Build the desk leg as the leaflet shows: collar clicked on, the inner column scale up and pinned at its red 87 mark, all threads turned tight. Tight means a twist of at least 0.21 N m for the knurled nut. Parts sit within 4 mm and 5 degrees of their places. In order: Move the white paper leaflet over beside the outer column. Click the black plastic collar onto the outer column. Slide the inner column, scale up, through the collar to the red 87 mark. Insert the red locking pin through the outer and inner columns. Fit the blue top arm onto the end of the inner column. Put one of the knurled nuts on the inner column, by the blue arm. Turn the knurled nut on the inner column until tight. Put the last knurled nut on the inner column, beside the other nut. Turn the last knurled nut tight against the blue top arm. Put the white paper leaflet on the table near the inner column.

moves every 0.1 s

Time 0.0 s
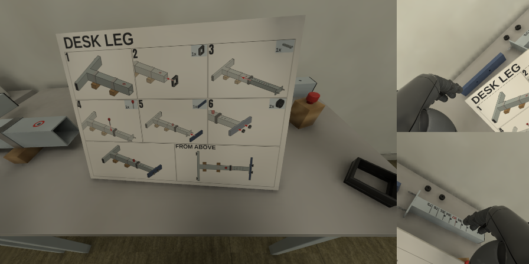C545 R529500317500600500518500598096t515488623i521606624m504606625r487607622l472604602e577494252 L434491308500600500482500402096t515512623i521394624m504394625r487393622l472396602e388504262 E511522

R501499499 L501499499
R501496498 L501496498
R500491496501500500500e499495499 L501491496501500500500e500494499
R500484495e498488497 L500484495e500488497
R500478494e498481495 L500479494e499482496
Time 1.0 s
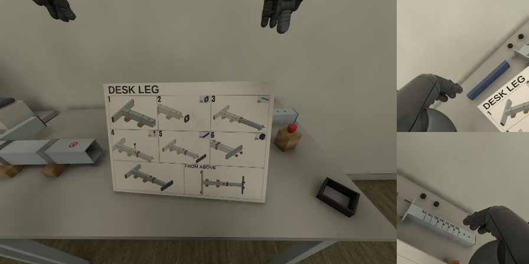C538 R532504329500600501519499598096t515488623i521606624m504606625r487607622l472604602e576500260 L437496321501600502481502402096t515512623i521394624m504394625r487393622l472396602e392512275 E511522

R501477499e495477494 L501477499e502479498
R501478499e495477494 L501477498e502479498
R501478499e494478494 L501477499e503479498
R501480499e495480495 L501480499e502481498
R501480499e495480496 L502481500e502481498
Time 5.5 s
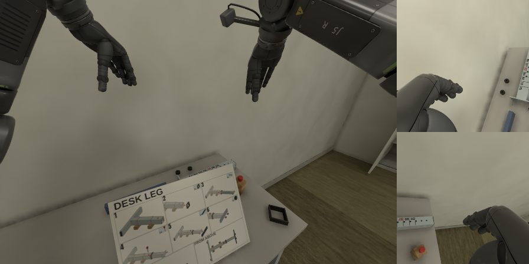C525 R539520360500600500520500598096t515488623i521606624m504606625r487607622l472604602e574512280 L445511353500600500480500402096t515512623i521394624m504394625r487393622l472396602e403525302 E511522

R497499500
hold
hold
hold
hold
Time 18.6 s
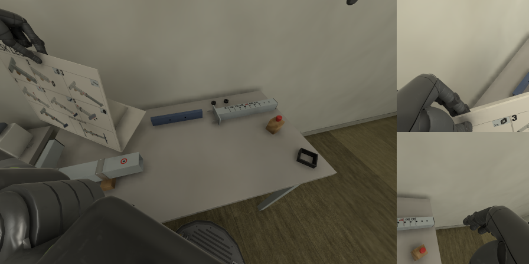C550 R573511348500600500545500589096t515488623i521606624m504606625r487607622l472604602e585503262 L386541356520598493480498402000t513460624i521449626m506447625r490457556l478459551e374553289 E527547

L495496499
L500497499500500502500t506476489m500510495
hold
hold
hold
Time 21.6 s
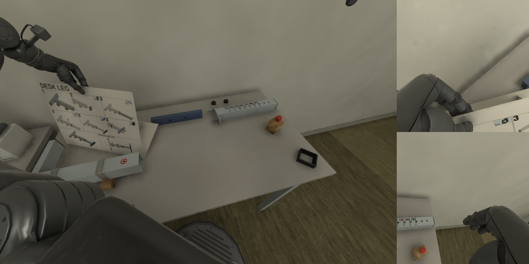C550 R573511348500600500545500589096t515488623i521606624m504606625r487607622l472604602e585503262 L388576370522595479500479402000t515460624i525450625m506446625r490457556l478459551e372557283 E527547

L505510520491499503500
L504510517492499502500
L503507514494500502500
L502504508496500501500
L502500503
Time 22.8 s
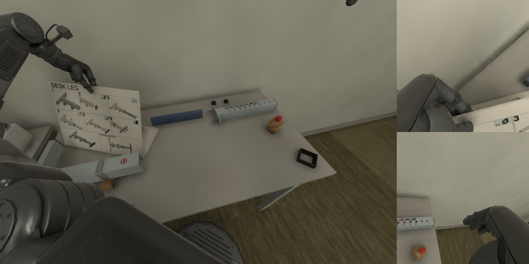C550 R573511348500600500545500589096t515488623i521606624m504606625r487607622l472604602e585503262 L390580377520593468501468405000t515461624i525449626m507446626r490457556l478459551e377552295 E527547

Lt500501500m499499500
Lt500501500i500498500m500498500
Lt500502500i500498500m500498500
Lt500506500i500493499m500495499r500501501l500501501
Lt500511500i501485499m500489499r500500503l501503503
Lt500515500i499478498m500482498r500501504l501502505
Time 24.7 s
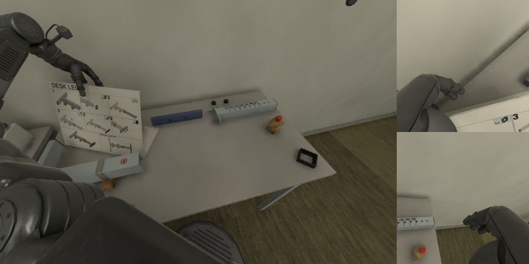C550 R573511348500600500545500589096t515488623i521606624m504606625r487607622l472604602e585503262 L389580377520593468501468405094t515508624i524399625m506399626r490460566l478461559e377552295 E527547

L497480505
L496471508
L497467509500501500500
L509467508500502499500
L525471505500503499500
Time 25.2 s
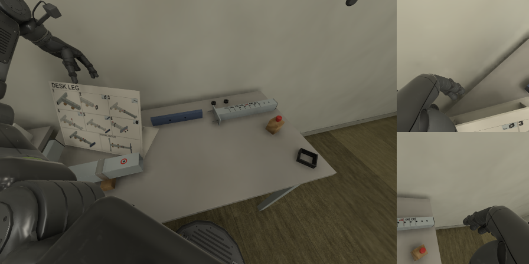C550 R573511348500600500545500589096t515488623i521606624m504606625r487607622l472604602e585503262 L388569380520593468500468405094t515508624i524399625m506399626r490460566l478461559e382547303 E527547

L542481500501504498500
L552493495500505498500
L556503491500504498500
L557506489500504499500
L557509489500503498500
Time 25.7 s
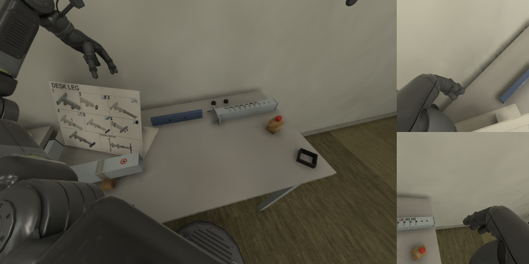C550 R573511348500600500545500589096t515488623i521606624m504606625r487607622l472604602e585503262 L413564379520592467492468405094t515508624i524399625m506399626r490460566l478461559e383547305 E526547

L557510488499503498500
L556512488499503498500
Re498500501 L555512488500504498500e504497506
L555513488500504498500
L555512487500503498500
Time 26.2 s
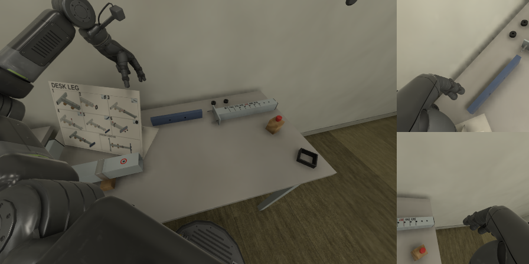C550 R573511348500600500545500589096t515488623i521606624m504606625r487607622l472604602e585503262 L440570373520592465486468406094t515508624i524398625m506399626r490460566l478461559e385547307 E527547

L554514487500503498500
L554514487500503498500
L554515487500503498500
L555515486500503498500
L553515486500504497500e519497518
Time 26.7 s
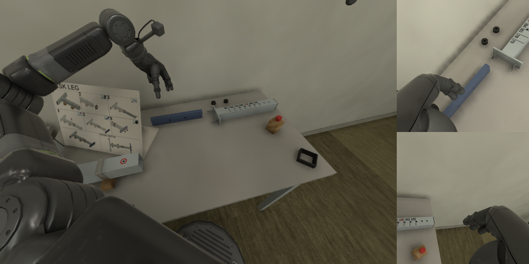C550 R573511348500600500545500589096t515488623i521606624m504606625r487607622l472604602e585503262 L467578367521591464480468407094t515508624i524398625m506399626r490460566l478461559e392546315 E527547

L554515486500504497500e520497518
L553516486500503497500e522497520
L553517485500503497500e525499520
L553516485500503496500e525500519
L553516485501503496500e528500519
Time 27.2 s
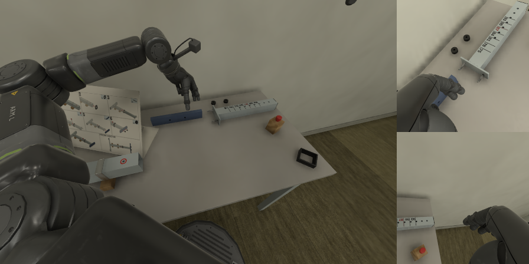C550 R573511348500600500545500589096t515488623i521606624m504606625r487607622l472604602e584503262 L494587361523590462472469409094t515508624i524398625m506399626r490460566l478461559e403545325 E527547

L553517485501503495500
L553516485501503495500
L553516485501503495500
L553515486501503495500
L552516486502503494500e536507514
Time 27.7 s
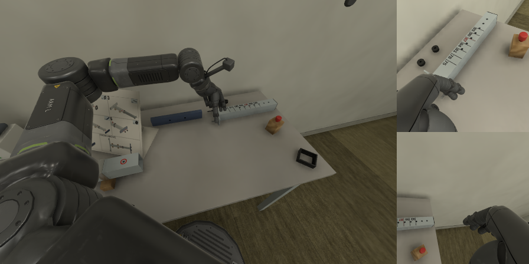C550 R573511348500600500545500589096t515488623i521606624m504606625r487607622l472604602e585503262 L518595354528588462466472410094t515508624i524398625m506399626r490460566l478461559e420548334 E527547

L552516485502502494500e539508513
L553515484502502494500e539509511
L553515485501502494500e540512509
L554513485502503493500e542512507
L554514485502503493500e543514505
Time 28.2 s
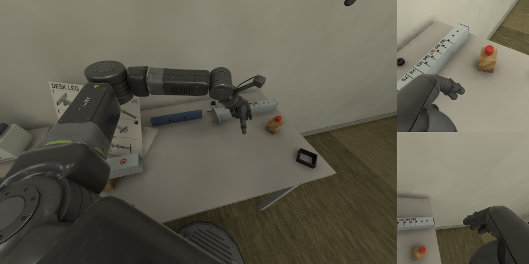C550 R572511348500600500545500589096t515488623i521606624m504606625r487607622l472604602e584503262 L547604347535586462458478412094t515508624i524398625m506398626r490460566l478461559e440552339 E527547

L554514485502503493500e543515502
L554513486502502493500e544516499
L553512486503502493500e544518496
L553513485503502492500e544518494
L553514486503502492500e544518491
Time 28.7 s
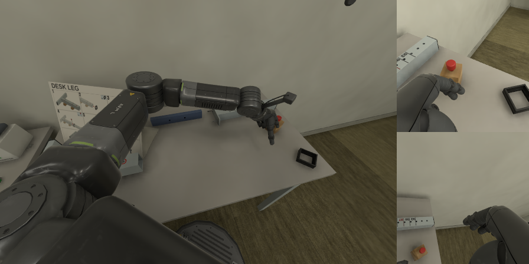C550 R572511348500600500545500589096t515488623i521606624m504606625r487607622l472604602e584503262 L571610341542583463453485413094t515508624i524398625m506398626r490460566l478461559e462560338 E527547

L553515486503502492500e544519488
L552516487502502492500e544521484
L551519487502503492500e544522481
L546523489503503493500
L540526490503502494500
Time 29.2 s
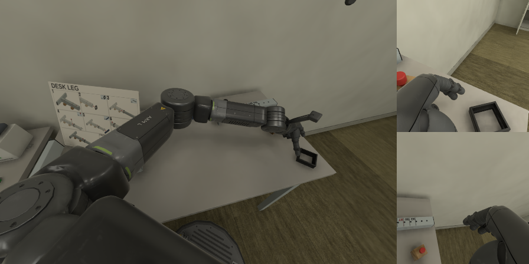C550 R572511348500600500545500589096t515488623i521606624m504606625r487607622l472604602e584503262 L600620333551578463446496416094t515508624i524398625m506398626r490460566l478461559e483570330 E527547

L528524493502501495500
L515518496501501497500
L505510499
L501503500
hold
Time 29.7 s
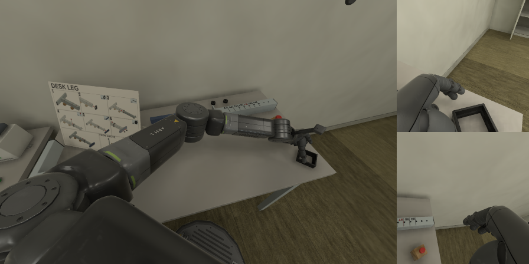C550 R572511348500600500545500589096t515488623i521606624m504606625r487607622l472604602e584503262 L608628331554576463445499417094t515508624i524398625m506398626r490460566l478461559e491576324 E527547

hold
L499499499
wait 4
L497499500
hold
hold
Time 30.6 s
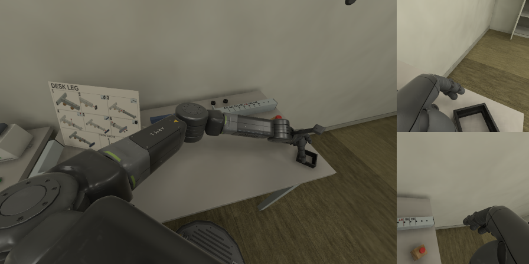C550 R572511348500600500545500589096t515488623i521606624m504606625r487607622l472604602e584503262 L608628331554576464445499417094t515508624i524398625m506398626r490460566l478461559e490576324 E527547

hold
L502505499t500496500i500505500m500504500
L505512498
L508518497500500499500t500496500i500505500m500504500
L509519498t499500500i500499500m501500500
L508517498t500493501i500503501m500504500r500500499l501500499
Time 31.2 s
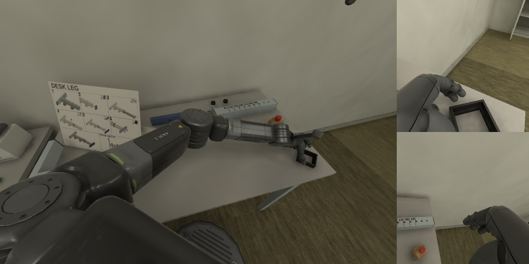C550 R572511348500600500545500589096t515488623i521606624m504606625r487607622l472604602e584503262 L611635331555575463445500417085t515503625i524404626m506403626r490460566l478461559e494580320 E527547

L506512499t500499500i500501500m500502500r500501500l501500500
L503507499t500495501i500503500m500502500r500501500
Lt500486501i500507501m500507500r500500498l500500498
Lt500499500i500499500m500502500r500499500l500500501e500506497
Lt500492500i500504500m500506500r500499499l500500499
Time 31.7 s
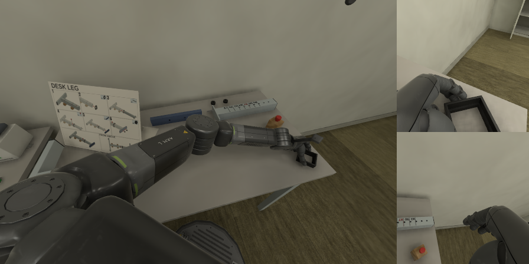C550 R572511348500600500545500589096t515488623i521606624m504606625r487607622l472604602e584503262 L613638330555575464445500417069t515492626i524409626m506409626r490460565l479461558e497582317 E527547

Lt500509498i500496499m500496500r500500501l500500502
Lr500500501l500500501
Lt500508499m499494500
L499499499t500497500i500504500m500504500
Lt500495500i500504500m500505500
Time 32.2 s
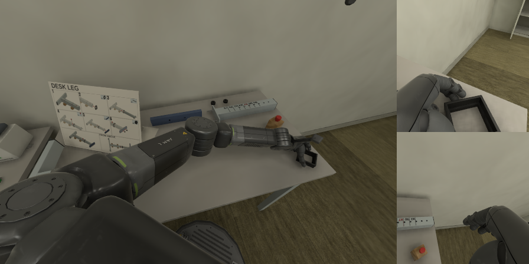C550 R572511348500600500545500589096t515488623i521606624m504606625r487607622l472604602e584503262 L613639331555575464445500417080t515500624i524405626m507405625r490460566l479461560e497583317 E527547

Li500504500
Lt500496500i500504500m499505500
Lt500496500i500504500m499505500
Lt500496500i500504500m499505500
Lt500501500i500499500m500505500
Lt501500500i500499500m500501500
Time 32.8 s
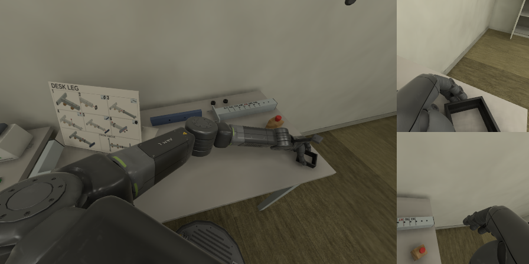C550 R572511348500600500545500589096t515488623i521606624m504606625r487607622l472604602e584503262 L613639331555575464445500417066t515494624i524412626m507413625r490460566l479461560e497583316 E527547

Lt501478498i499510500m500510499r500500499l500500499
Lt503455490i499522498m499520496r500500497l501500497
Lt505443480i498530495m499529492
Lr500500497l501499497
L499494499t506444479i498533494m499532491r500500497l501500498
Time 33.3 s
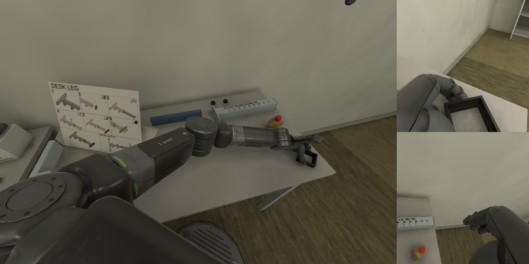C550 R572511348500600500545500589096t515488623i521606624m504606625r487607622l472604602e584503262 L613639331555575464445500417061t515489625i524413626m507413625r490460563l479460557e497583316 E527547

L498483499l500500498
L496470500500499499500r500500497l500500498
L492459499500499498500e485483518
L483454497502500496500t506443478i497532494r500499497l500499498
L472454495506502494500
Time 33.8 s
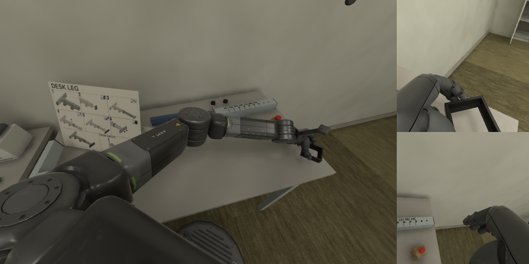C550 R572511348500600500545500589096t515488623i521606624m504606625r487607622l472604602e584503262 L611627330556575465446501416061t515490625i525414626m508414625r490460559l479460554e491578323 E527547

L462459494510504491500
L456463493513506489500r499499498l500499498
L453470492514507489500
L452475492515507489500e445511511
L452479492516506490500r500498499e446512506
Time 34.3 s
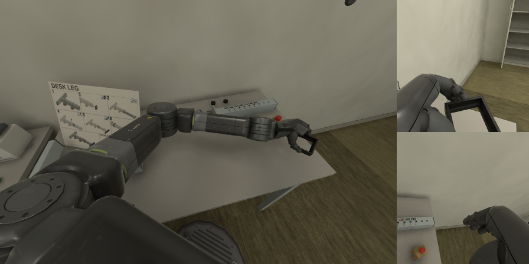C550 R572511348500600500545500589096t515488623i521606624m504606625r487607622l472604602e584503262 L592608328566571474442526423061t515490625i525414626m508414625r490458556l478459551e465581333 E527547

L451482491517506490500e446513501
L451484491517506491500e445513497
L451487491517506492500e446511493
L452489492518505493500e447509490
L452491492518505494500e447506488
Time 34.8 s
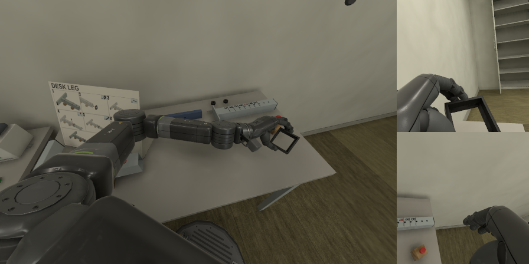C550 R572511348500600500545500589096t515488623i521606624m504606625r487607622l472604602e584503262 L566599325575565490442558443061t515490625i525414626m508414625r490457556l478458551e438587331 E527547

L453493492518505495500e448504486
L453494492519506496500e449501483
L454495492519506497500e449497480
L455497492519506498500e451495477
L456498493518506499500
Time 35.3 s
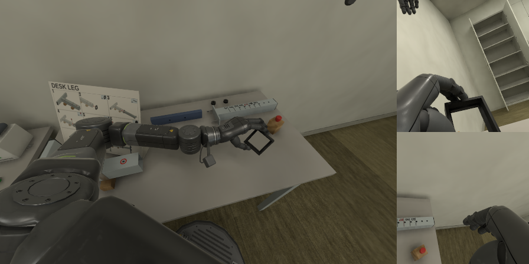C550 R572511348500600500545500589096t515488623i521606624m504606625r487607622l472604602e584503262 L542596322579561503443576470061t515490625i525414626m508414625r490457556l478458551e413586322 E527547

L457500494518507500500
L459500495518507501500
L460502495518507502500
L462503495517508503500t507443478
L463504495517508504500
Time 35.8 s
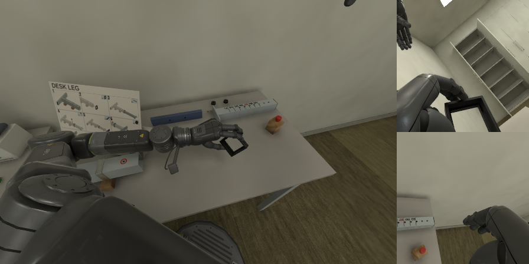C550 R573511349500600500545500589096t515488623i521606624m504606625r487607622l472604602e585503263 L522597320579560512439579502061t515490625i525414626m508414625r490457556l478458551e392586306 E527547

L463504496516508504500
L463505497516509505500
L463506498516509505500
L463507500517510505500
L464509500516510505500e484489477
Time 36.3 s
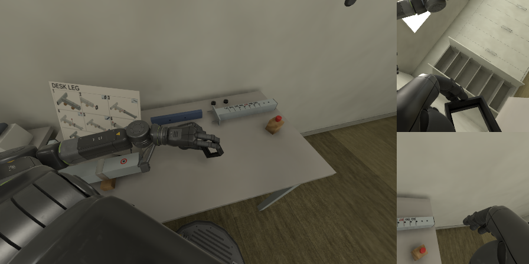C550 R573511349500600500545500589096t515488623i521606624m504606625r487607622l472604602e585503263 L503601320576562518436569534061t516490625i525414626m508414625r490457556l478458551e381582291 E527547

L464509501516511506500e486490479
L464510501515511506500e489492481
L465511502515511506500
L465512503514511506500
L465513503514512506500
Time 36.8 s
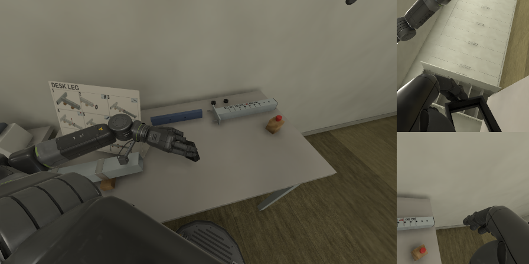C550 R573511348500600500545500589096t515488623i521606624m504606625r487607622l472604602e585503263 L486605320574564520439552560061t516490625i525414626m508414625r490457556l478458551e376578282 E527547

L465513503514512506500
L465515503514512506500
L465515503514513505500
L464517503513514505500
L463518503513514505500
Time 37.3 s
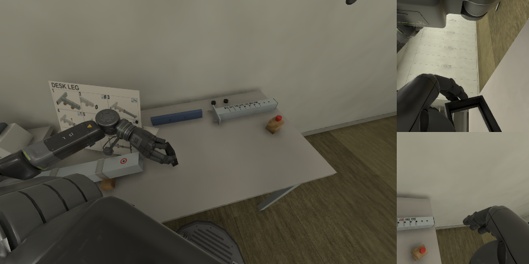C550 R573510348500600500545500589096t515488623i521606624m504606625r487607622l472604602e585503263 L466614321572567520453527584061t516490625i525414626m508414625r490457556l478458551e374578276 E527547

L462519502513513505500
L461519500513513503500
L461520498513513502500
L466518497511511501500
L475514497508508500500
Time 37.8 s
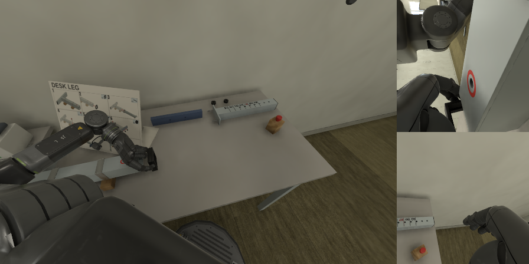C550 R573510348500600500545500589096t515488623i521606624m504606625r487607622l472604602e585503263 L446624321573566518472505596061t516490625i525414626m508414625r490457556l478458551e374580270 E527547

L485508497505504500500
L494504498
L499501499501500500500
hold
hold
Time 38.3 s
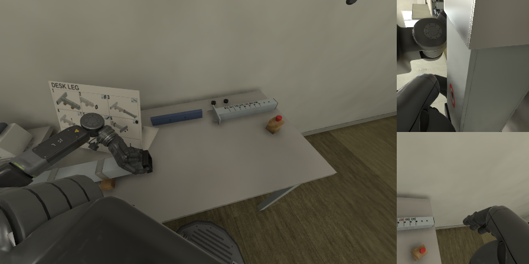C550 R573510348500600500545500589096t515488623i521606624m504606625r487607622l472604602e585503262 L442626321574565518476500597061t516490625i525414626m508414625r490457556l478458551e374581268 E527547

hold
hold
hold
L503499499
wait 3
L496497500501501501500
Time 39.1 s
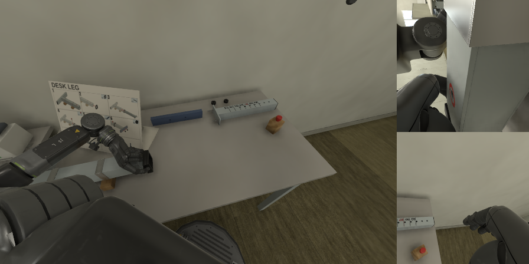C550 R573510348500600500545500589096t515488623i521606624m504606625r487607622l472604602e585503262 L443626321574565518476500597061t517490625i525414626m508414625r490457556l478458551e374581268 E527547

L491496501
L488497500501501501500
L489498499
L490499498
L491499498
